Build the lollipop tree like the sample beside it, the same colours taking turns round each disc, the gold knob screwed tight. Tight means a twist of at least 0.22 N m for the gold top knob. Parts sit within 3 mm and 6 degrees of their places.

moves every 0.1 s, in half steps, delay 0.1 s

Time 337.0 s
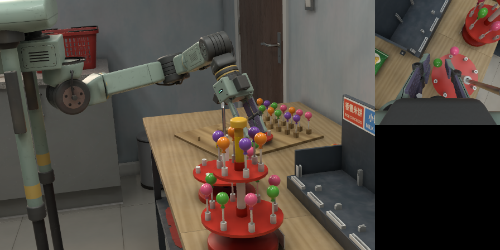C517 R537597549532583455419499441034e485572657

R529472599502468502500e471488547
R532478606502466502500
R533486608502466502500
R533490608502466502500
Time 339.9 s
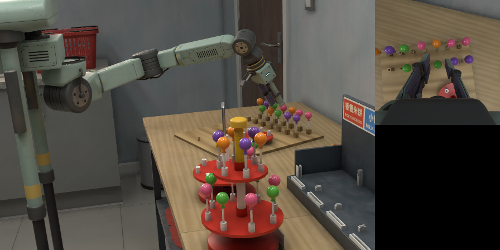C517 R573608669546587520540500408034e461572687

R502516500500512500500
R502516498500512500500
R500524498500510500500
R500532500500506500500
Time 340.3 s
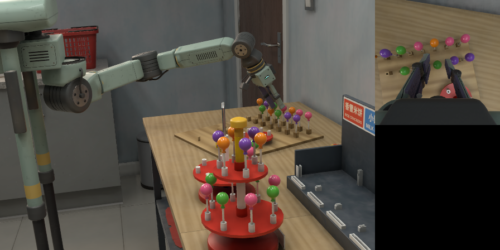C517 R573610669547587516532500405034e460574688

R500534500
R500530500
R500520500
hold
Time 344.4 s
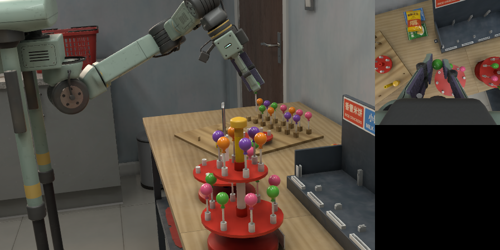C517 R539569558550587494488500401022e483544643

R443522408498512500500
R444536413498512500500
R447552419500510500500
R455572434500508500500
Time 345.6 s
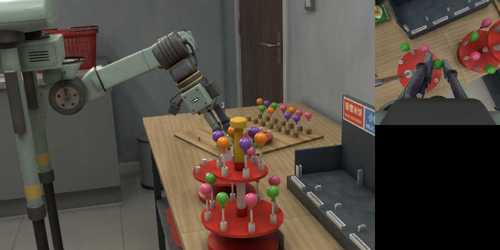C517 R520594527549586488475500403022e490551625

R500506500501500504500
R500516500501502506500
R502524500501502506500e508524499
R502528500499500506500e508526501
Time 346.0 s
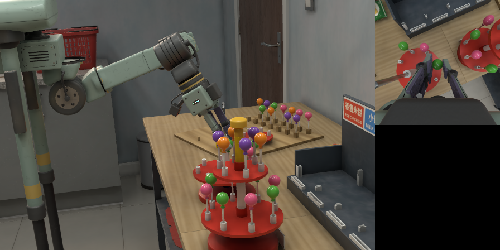C517 R520596527546588488475500403022e490552625

R500530500
R500528500
R500520500
hold
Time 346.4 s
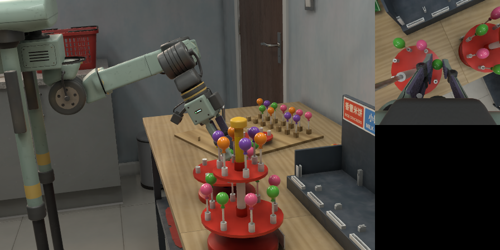C517 R520602527544589487475499403022e492556625

hold
hold
R500500500500500500512
hold
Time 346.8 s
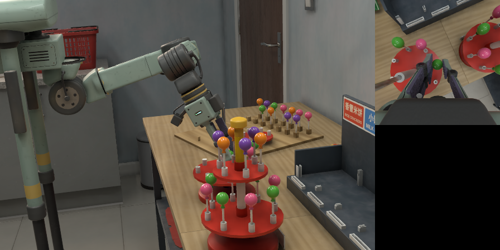C517 R520603527544589487475499403022e492557625

hold
hold
hold
hold
R500488500
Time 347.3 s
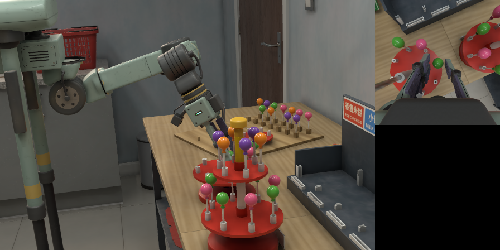C517 R520603527544589487475499403034e492557625

R500468500
R500438502
R503414508
R511398517500498500500
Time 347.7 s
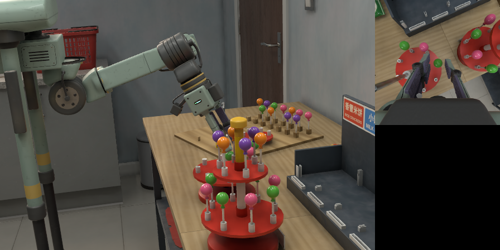C517 R520594528544589487475499403034e491554625

R519394530500494500500
R527404546502492500500
R535416559502492498500
R543428572500490498500e484480539
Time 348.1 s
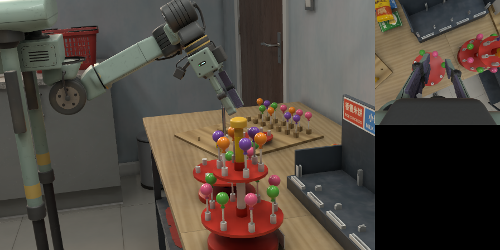C517 R525573535545589489479499402034e487544627

R549442582500488500500e486488543
R554456589500486500500e485492547
R557464594502486498500e483492549
R555476595502486498500
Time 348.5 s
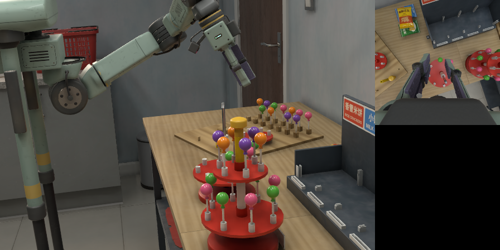C517 R535562552546589493487499401034e484541636

R557484594500484498500
R558492598500484498500
R558498598502486498500
R557504594502486498500
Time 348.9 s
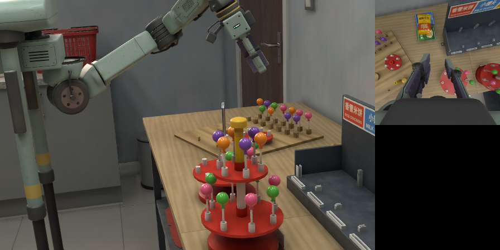C517 R547559573547588498498499400034e480541646

R559508596502484498500
R558512598500484500500
R556518599500486500500
R555522597502486498500e496524529
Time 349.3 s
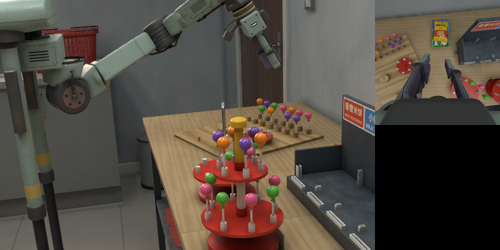C517 R559560593547588503508499400034e478543654

R557524594502486498500
R557528592500486498500
R555532593500486498500
R552536591502486498500
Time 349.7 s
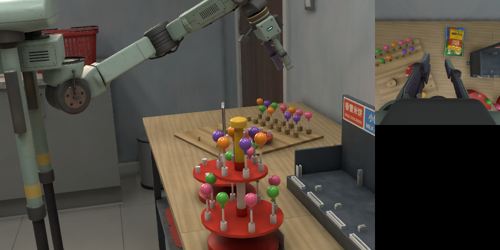C517 R571566613548588508518499402034e477547660

R552540591502486498500
R552544587502486498500
R552548587502486498500
R551552583502488498500
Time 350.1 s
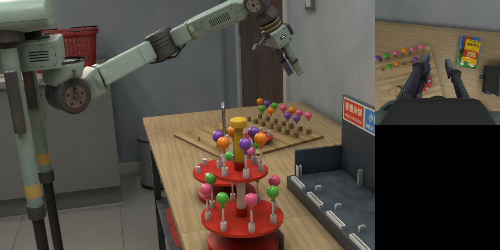C517 R581573630547587513527500404034e477552662

R549560582500488498500
R546568576500488498500
R541576569502490500500
R533580556502492500500
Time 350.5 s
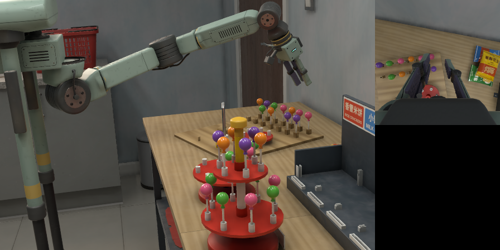C517 R592588649546587518536500407034e480558662

R522584537
R513576518500496498500
R505558505
R502536500
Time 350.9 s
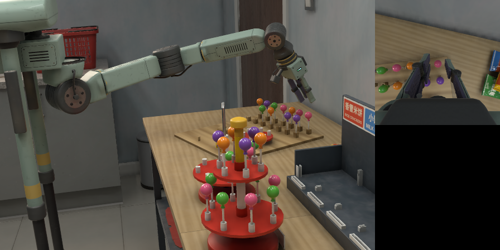C517 R596604657545587520540500408034e481567662

hold
hold
R500500500
hold
R500504500500498500500
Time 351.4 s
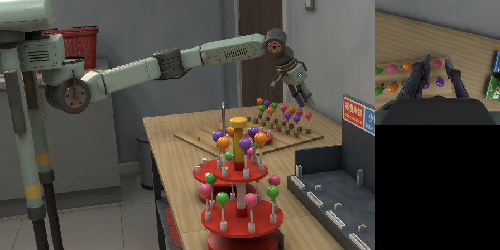C517 R596607657546587520540500408034e481569663

R502510498500494500500
R504516497500490500500
R504518497500488500500
R502522498500490500500
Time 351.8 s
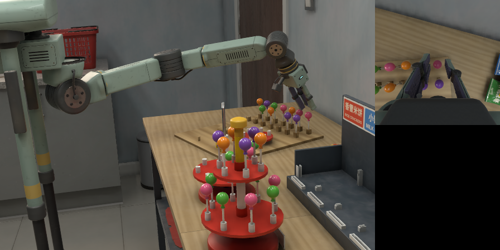C517 R597610656545587522545500411034e482570662

R502528498500494500500e502520498
R502534500
R500536500500498500500
R500524500
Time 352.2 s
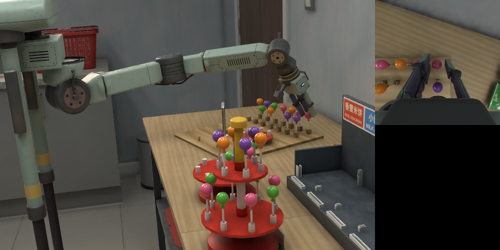C517 R597616656544587524548500412034e483573661

hold
hold
hold
R500500500500500500484
hold
